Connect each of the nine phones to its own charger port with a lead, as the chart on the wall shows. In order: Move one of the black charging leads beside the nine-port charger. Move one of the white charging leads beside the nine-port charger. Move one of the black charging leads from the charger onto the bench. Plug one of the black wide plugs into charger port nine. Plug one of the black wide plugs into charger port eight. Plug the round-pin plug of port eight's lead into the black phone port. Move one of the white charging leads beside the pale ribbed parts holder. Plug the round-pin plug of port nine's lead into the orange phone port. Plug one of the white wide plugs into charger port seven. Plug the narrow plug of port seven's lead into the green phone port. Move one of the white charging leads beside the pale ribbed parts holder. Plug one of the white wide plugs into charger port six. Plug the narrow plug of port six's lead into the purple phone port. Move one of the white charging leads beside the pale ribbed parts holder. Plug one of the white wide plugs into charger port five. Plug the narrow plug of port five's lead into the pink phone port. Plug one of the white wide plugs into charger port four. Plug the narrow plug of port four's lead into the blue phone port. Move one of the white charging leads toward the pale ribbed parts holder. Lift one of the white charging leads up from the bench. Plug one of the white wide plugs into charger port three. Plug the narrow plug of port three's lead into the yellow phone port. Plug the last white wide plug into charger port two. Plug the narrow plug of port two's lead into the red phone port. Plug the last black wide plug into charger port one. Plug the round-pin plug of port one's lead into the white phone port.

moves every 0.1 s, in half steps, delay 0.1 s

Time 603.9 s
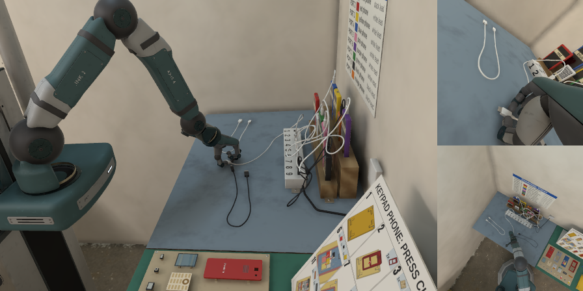C528 R498655505503600503585496553004t518532606i518558608m507544569e442524465

R499502497534548516500m500500502
R501502498533544516500t500499501
R501502498527536513500m500500502
R501502498520528508500
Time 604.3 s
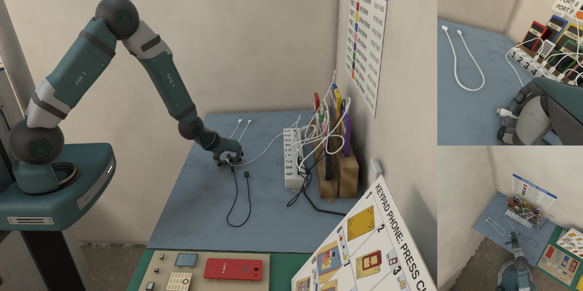C528 R498654506496596527598498521004t518532606i518558608m507544571e443524464

R501502498511516505500i500500499
hold
R500502500500500500500
hold
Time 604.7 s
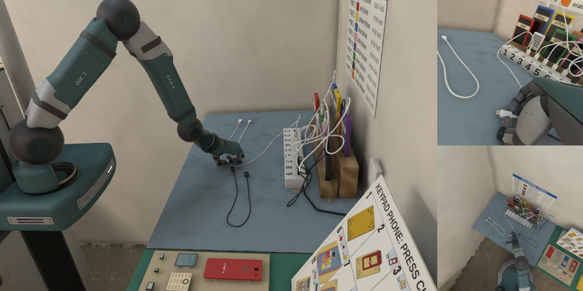C528 R498654506496594534599500512005t518532606i518559607m507544572e444525464

hold
Rt500501500i500499500
Rt500503499i500497499m500500499
Rt500505498i501495498m500500497
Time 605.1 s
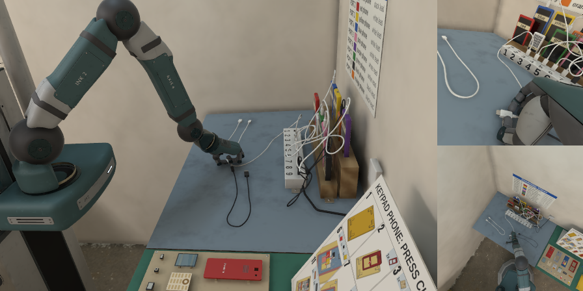C528 R498654506496594534599500512004t518532606i518558607m507544572e444525464

hold
R497502501t500505498i501495498m500500497
R490500513500496500500t500503499i500496499m500500497
R483500525500492500500i500497499m500500497
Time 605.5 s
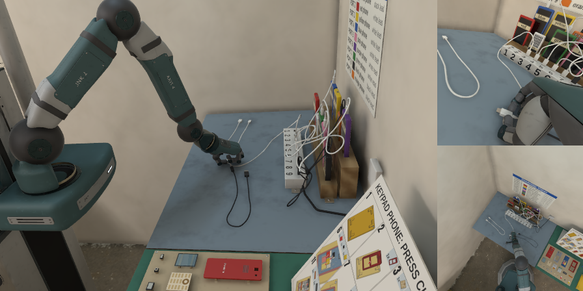C528 R497655506496594534599500512002t518534606i519557607m507544569e444525464

R479500535500490500500i501496498m500500497
R478500537500492500500t500501500i501498499
R478500537500492500500
R482500534500492500500
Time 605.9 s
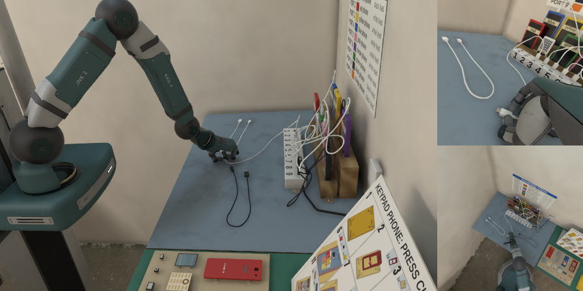C528 R493654513494594534598500518002t518534606i519557608m507544566e442525467

R486500523i500497499m500500501
hold
hold
hold
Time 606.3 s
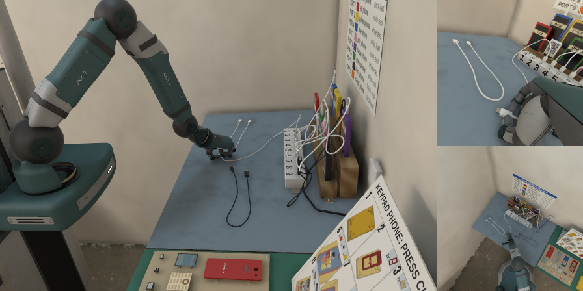C528 R491654516493594533598500521002t518534606i519557608m507544566e440525469

Ri500499499
Rt500500499i501500500
Rt500498500i500502500
Rt500495502i500504500
Rt499493500i498509500m500500502
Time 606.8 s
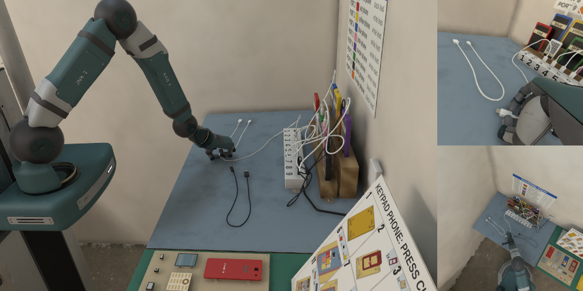C528 R491654516493594533598500521003t518533606i519558608m507544566e440525469

Rt499492500i498509500m500500505
Rt499493500i499505500m500500506
Rt499495501
R500496500t499499500m499500503
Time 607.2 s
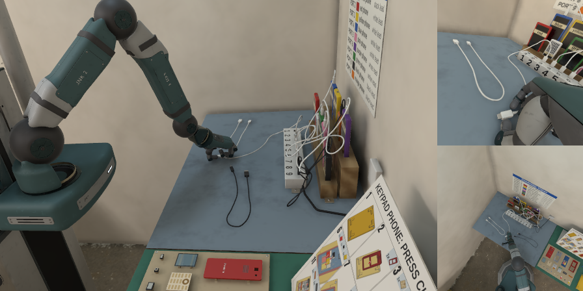C528 R491654516493594533598500521015t517525606i517567608m507544571e440525469

R500488500t500502499i500498499
R500476500t500506499i500496499m500500498
R500466500t501506499i501495498m500500497
R501460498496496498500t500500501i500500501m500500501
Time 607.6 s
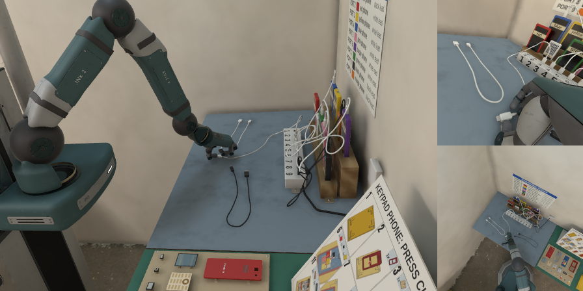C528 R491652516493594534598500521013t517526606i517566607m506544573e439523468

R501458492491490496500t500499501i499503501
R500468485482480492500i499503501
R501486477474470489500
R502502475471468490500
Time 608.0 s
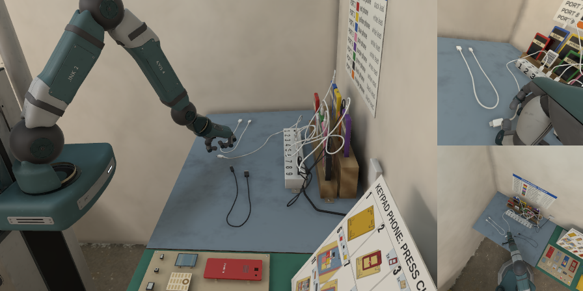C528 R491644514493596527596499528012t517527606i517566608m506544574e435518464

R503506477475472492500
R501504483483480495500
R499500491491490496500
hold
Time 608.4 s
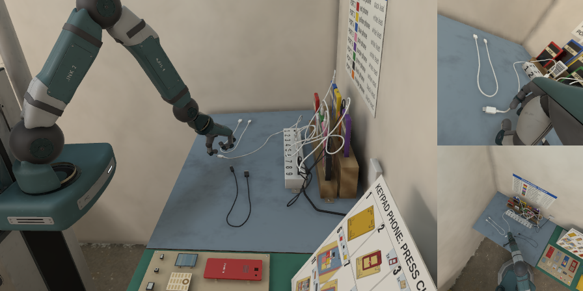C528 R492645509496600509588500547012t517527606i517566608m506544574e434517463

R500500500500500500500
hold
R502506505496494498500
R507514516492482494500
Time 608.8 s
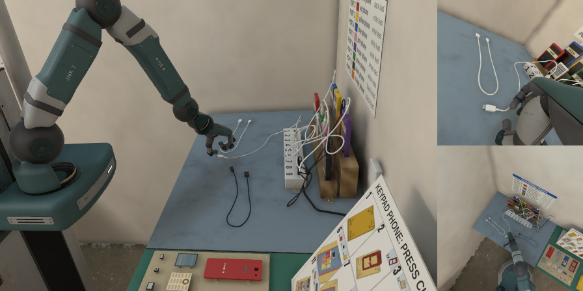C528 R492645509496600508588500548012t517527606i517566608m506544574e434517463

R511522522487474490500
R510526523487474490500
R508526518489478491500
R504526512493486495500
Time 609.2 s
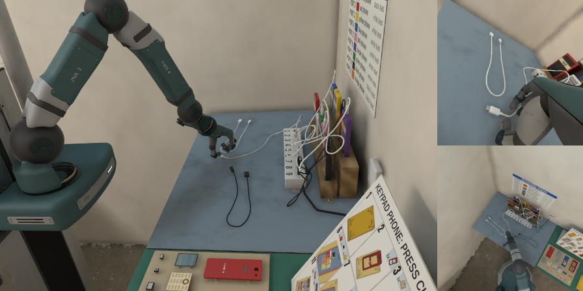C528 R494650513502600498578500562013t517527606i517566608m506544574e437520466

R501524507497494497500
R499522502
R500518500500500500500
hold
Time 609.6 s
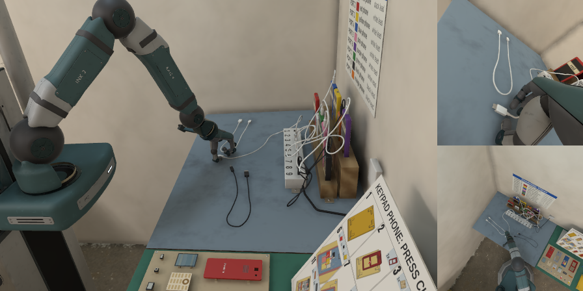C528 R494654514504600496575500566012t517527606i517566607m506544574e439524469

hold
Rt500505500i500496501
hold
hold
Ri500496501
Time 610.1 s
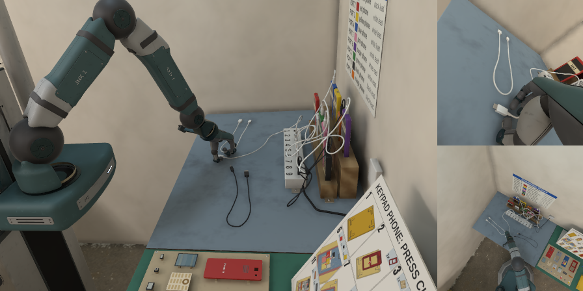C528 R494655514504600496576500566008t517530606i518564607m506544574e440525469

Ri500496501
Rt500502501i500496501
Rt500502500i500496500
Rt500503500i500496501
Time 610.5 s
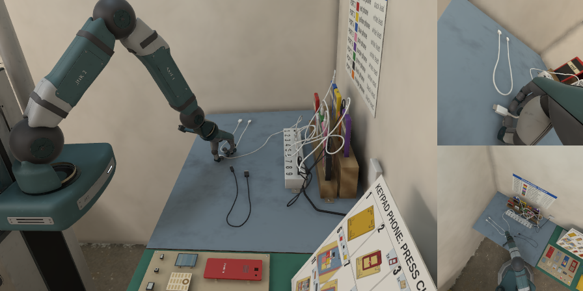C528 R494654514504600497576499566004t517533606i518561607m506544574e440525469

Rt501503500i501496501
Ri500496501
Rt500503500i500495500
hold
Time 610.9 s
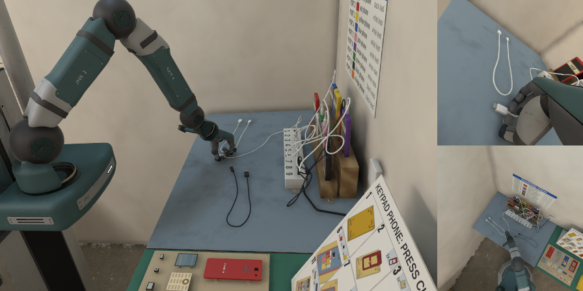C528 R494654514504600497576499566000t518536607i519557608m506544574e440525469

Rt500503500i501496500
Ri500496501
Rt500499500i500500501
Rt500502498i500498499
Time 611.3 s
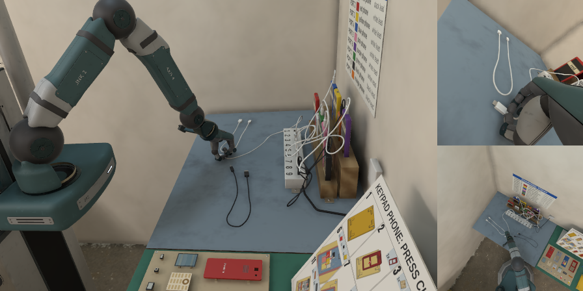C528 R494654514504600497576499566000t517538607i519554608m506544574e440525469

Rt501504497i501497498m500500497
Rt501504498
R499504497m500500497
R499498497m500500497
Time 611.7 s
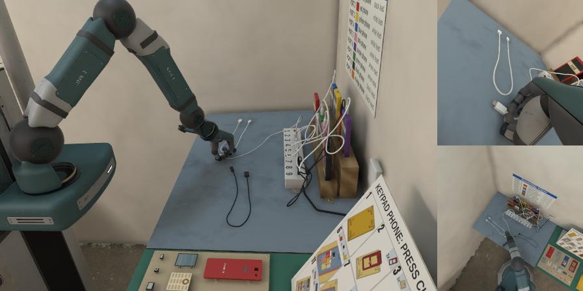C528 R494655514504600497576499566000t518538606i519553607m506544572e440525469

R499488497m500500497
R499478497m500500497
R501472498
R500464500
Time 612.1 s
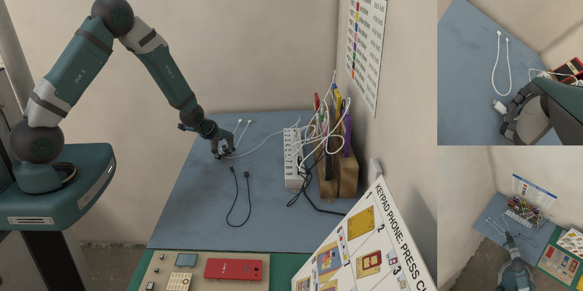C528 R494652514503600496576500566000t518539606i520553607m506544568e439523468

R500458500t500505498i500496498m500501498
R498470499i500495498m500500497
Rm500500497
Rt501505497m500501497
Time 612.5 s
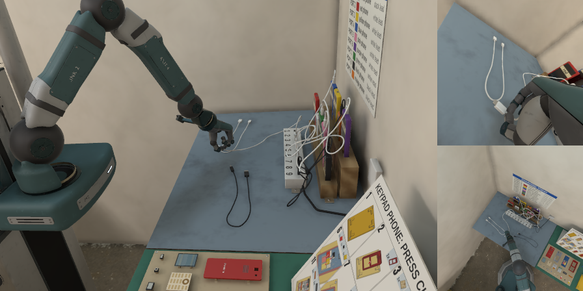C528 R494645514504600496576500566000t517539606i519553607m506544566e435519465

Rt501506497
R503496499498498499500t501508496i501493496m500501500
R513478499498494495500t501509495m500499502
R529460499496492488500i502492495m500499503
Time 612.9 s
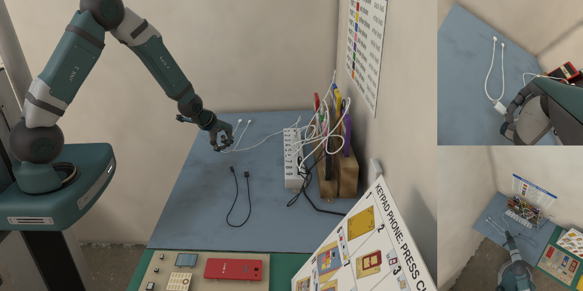C528 R494645514504600496575500566000t517539606i519552608m506545563e435519465

R549450496495486481500t502510495i502491495
R567450495492480473500t502510494
R576450494489478469500t502511494i502490494
R574450494487478469500
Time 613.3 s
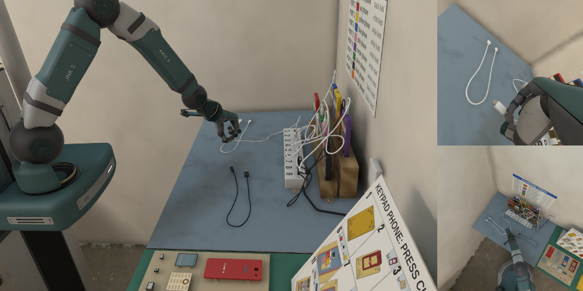C528 R504636513517598493568493573000t517539606i519552608m506544566e434516462

R571450495487478469500t502512493i503489493
R571450495485480468500
R569452496484480470500t502513492i503488492
R567452495484482470500
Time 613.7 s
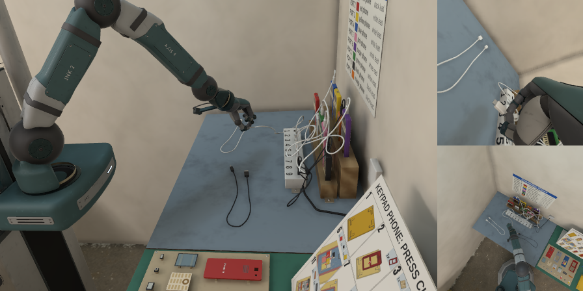C528 R518627512537592489556488582000t517539606i519552608m506544566e435516460

R565452494483482467500t502514491i503487491m500500499
R564454496483482467500
R562454497482484469500t502515490i503486490
R562456495481486468500
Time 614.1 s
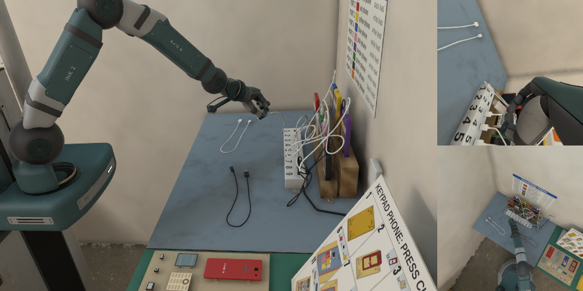C528 R534615512560578484539488591000t517539606i519552608m506544565e437517459

R561456495481486468500t502517489i503485489m500500499
R560456496481486468500
R557458498479488467500t503517488i504484488
R557458498479488467500
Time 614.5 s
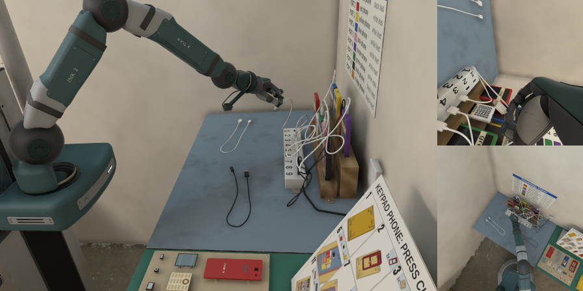C528 R547605511577561482528494596000t518540606i519552608m506544564e440519458

R558458496479490467500t503518488i504483488m500501499
R558460496478490469500
R555462497476492469500
R555464499476492469500t503519487i504482487
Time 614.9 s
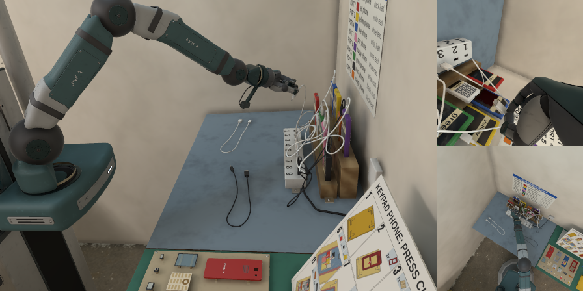C528 R560596510590539480520504598000t517539606i519552608m506545563e443522459

R555462497477494467500
R555464497476494469500
R557466498476496469500
R557472498475498470500
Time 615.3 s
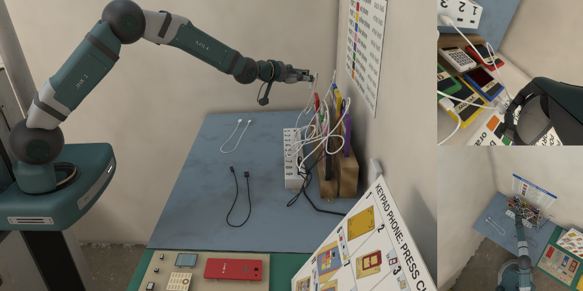C528 R572587510597514480517517597000t517539607i519552608m506545563e448527459

R556484495479500476500
R552498493487502484500
R544512494493502491500
R534522497
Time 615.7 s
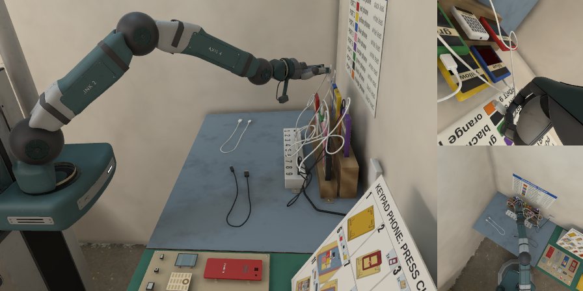C528 R584583509598495480520527594000t517539607i519552608m506545563e454535460

R520526498501502498500
R510526497
R503516499
hold
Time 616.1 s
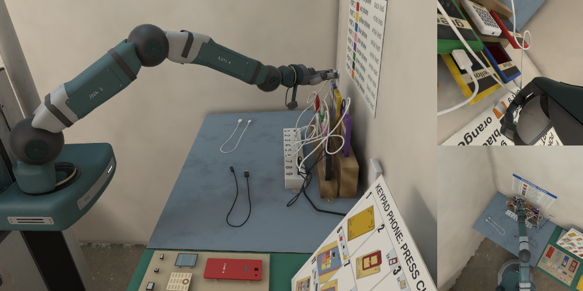C528 R589588508598493479522527594000t517539607i519552608m506545563e458542461

hold
R497504501499500497500
R497508503496498494500
R497512503
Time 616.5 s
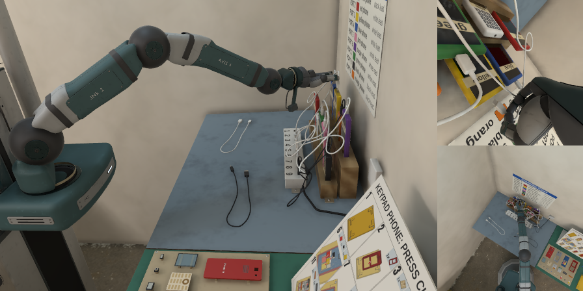C528 R588589508598492480522528594000t517539607i519552608m506545563e459542461

R500510500
R501508498
hold
hold
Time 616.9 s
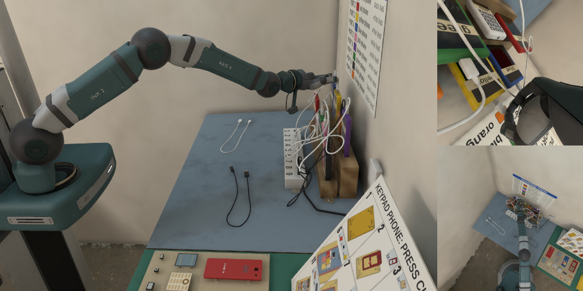C528 R588590509597490480522528593000t517539607i519552608m506545563e459543462

R500500500
R500496500
R502496501500500500500
R504498500
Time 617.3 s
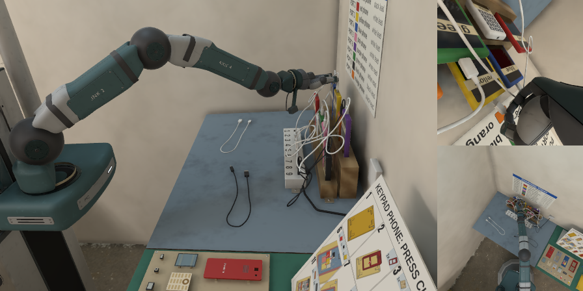C528 R588590509597490480522529593000t517539607i519552608m506545563e459543462

R503504499
R501508498
hold
hold
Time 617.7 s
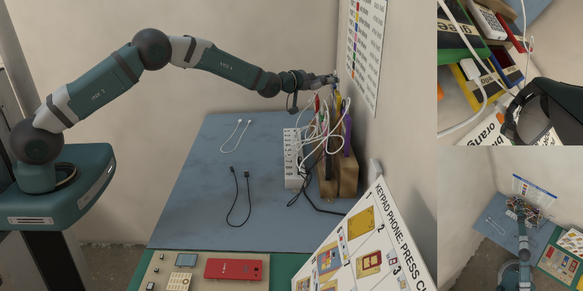C528 R589591509597490480522529593000t517539607i519552608m506545563e459544462

R501502503
R502502505
R501502507
R500502506503500499500
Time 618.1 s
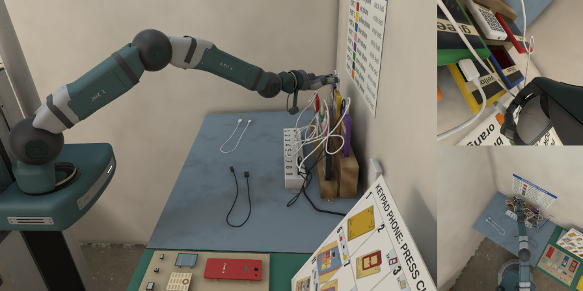C528 R589591509598490480522529593000t517539607i519552608m506545563e460544462

R497500501510500496500
R498500495520502493500
R497500490525502491500
R497502490528502490500
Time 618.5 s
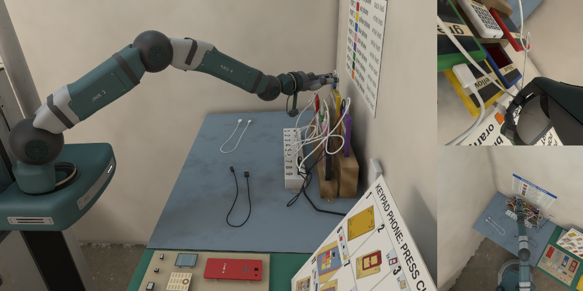C528 R589590509597489479523519595000t517539607i519552608m506545563e460545462

R496502490528500490500
R496504490525500491500
R497508490518500494500
R500510496
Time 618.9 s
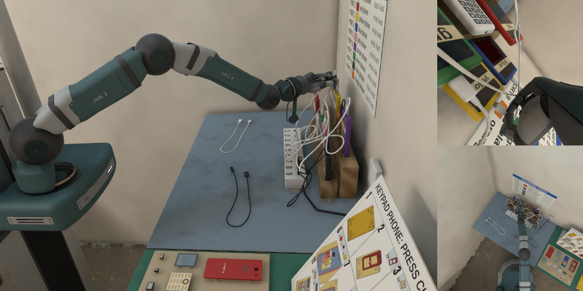C528 R588590507596486476524500597000t517539607i519552608m506545563e461547462

hold
hold
R502514496
R500518494
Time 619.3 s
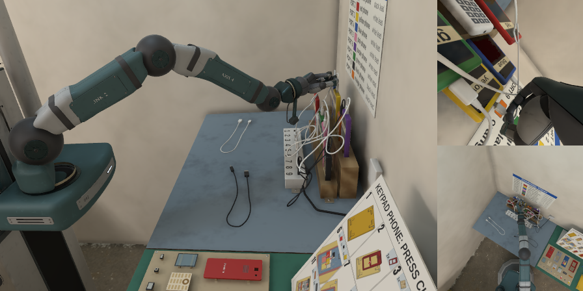C528 R588590507596486476524498597000t517539607i519552608m506545563e461548462

R500520494
R500524494
R502528494
R502530496
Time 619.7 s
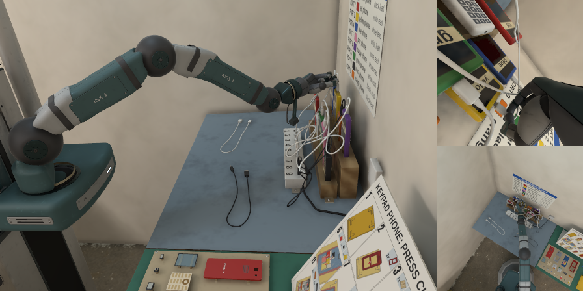C528 R588590507596485476524497597000t516540607i519552609m506545563e462548462

R502530496
hold
hold
hold
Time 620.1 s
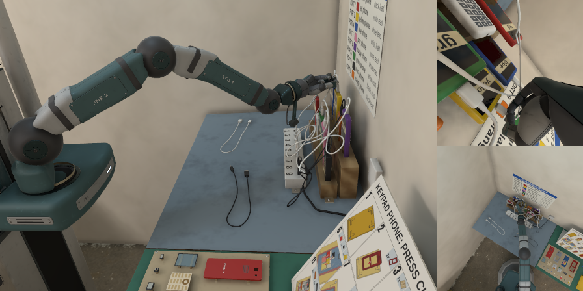C528 R588592507596486476524497597000t515540607i519552609m506545563e462549462

hold
R503512499t506519486
R500506500t505513491i503488490m500500502
R500504500t503501498i500501496m500498507
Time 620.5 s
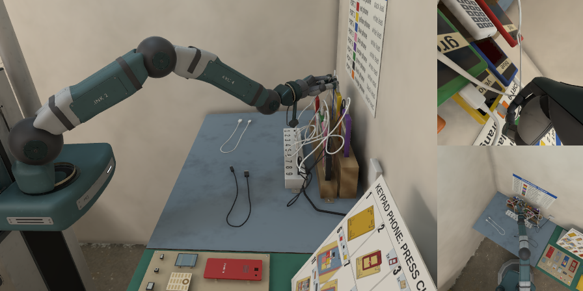C528 R588592506596486476524497597000t515540607i519552609m506545563e462549462

Rt503492500i499510499m500499507
Rt503489501i499511499m500500504
Rt502488502i499511501m500500502
Ri499504500m500500502
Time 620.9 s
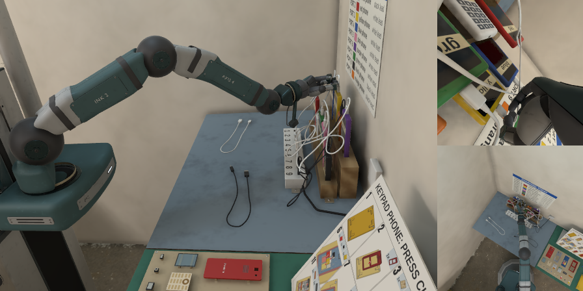C528 R588592507596487476524498597005t517532607i518562607m506544570e462548462

R498500499t501497499m500500504
R483494504t500501499i500499500
R466488508500498500500t499503499
R447484513500496500500m500500501
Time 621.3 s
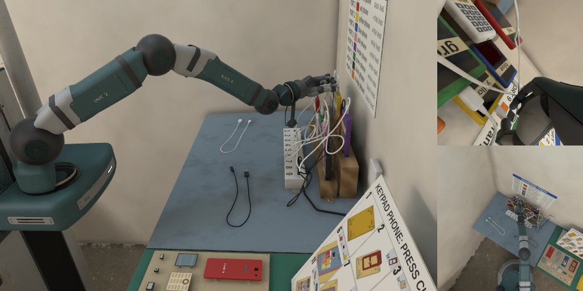C528 R587592507596487476524498597011t518528607i518564607m506544573e461547462

R435484516500494500500
R424486523504492502500
R420492526508490508500
R425508536519488521500
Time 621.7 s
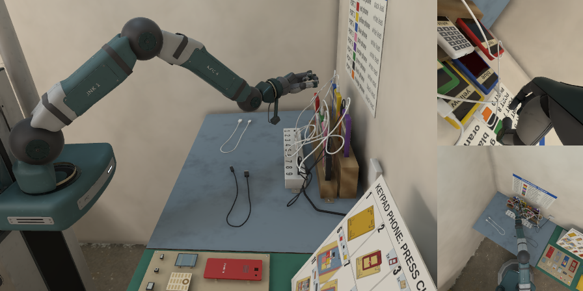C528 R571589511597488481519497598009t517530606i518564608m506544574e455537463

R436524545534486533500
R446536553543488543500
R450542557545490549500
R452544560545492553500
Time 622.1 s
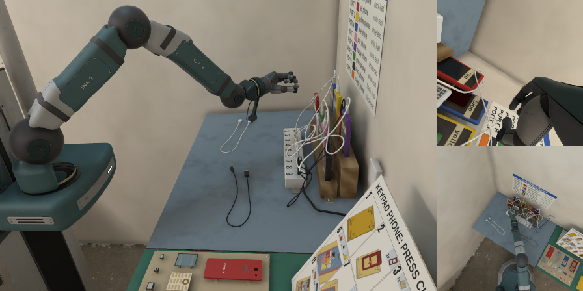C528 R559596521598516490513477596008t517530606i518564608m506544574e449530465

R452546560545494553500
R452548560544496555500
R450548559543500554500
R449546561542502556500
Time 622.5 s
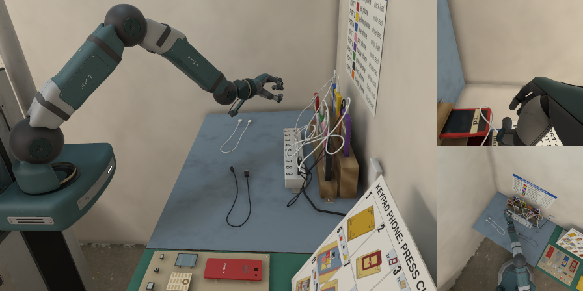C528 R548607534585552505524454586008t517530606i518564608m506544574e446529468

R449548561542504556500
R450548564539506557500
R448550563539510557500
R448548563537512558500
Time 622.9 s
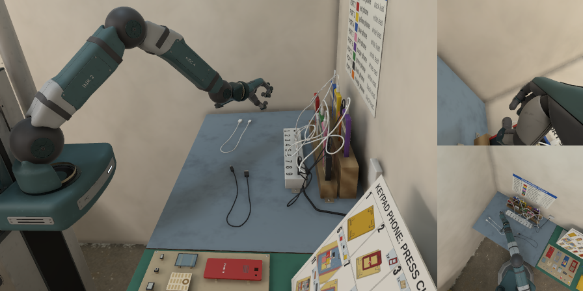C528 R537618547559578521547446570008t517530606i518564608m506544574e444531472

R446550562537514558500
R448548563535518558500
R446550562532520559500
R448550563530522558500
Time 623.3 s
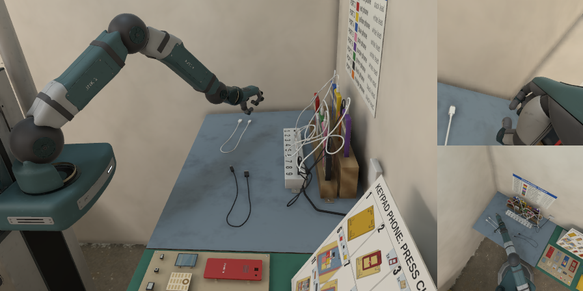C528 R526628560527589538575456550008t517530606i518564608m506544574e443536478

R446552564528524557500
R447550560525526556500
R450544557522526552500
R459536548517522542500
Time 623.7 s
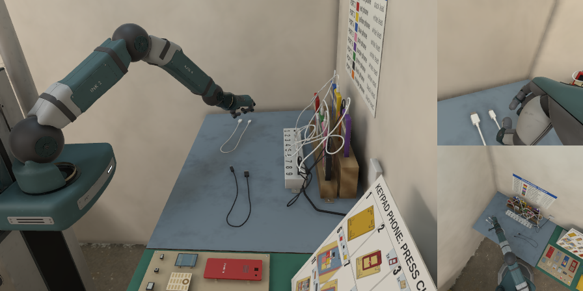C528 R514639573499585552594483529008t517530606i518564608m506544574e442543485

R468528535513518531500
R482516518506510518500
hold
hold
